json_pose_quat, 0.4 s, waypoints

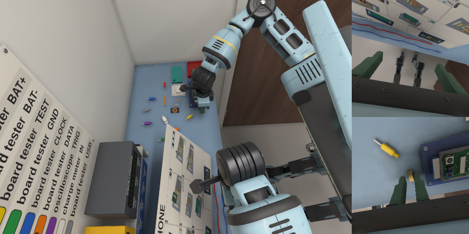R 470 -332 29, 0 0 -100, -4 -100 0, 18. L 460 77 217, 0 0 -100, 0 -100 0, 110. Base. Camera 555 204 796, 5 -55 -83, -99 5 -9
{"right": {"position": [0.470, -0.332, 0.029], "rotation": [0.002, 1.000, -0.021, 0.002], "gripper": 0.018}, "left": {"position": [0.460, 0.077, 0.217], "rotation": [0.000, 1.000, 0.000, 0.001], "gripper": 0.110}, "base": [0.000, 0.000, 0.000]}

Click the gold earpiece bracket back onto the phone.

{"right": {"position": [0.470, -0.332, 0.016]}, "left": {"position": [0.461, 0.077, 0.217]}}
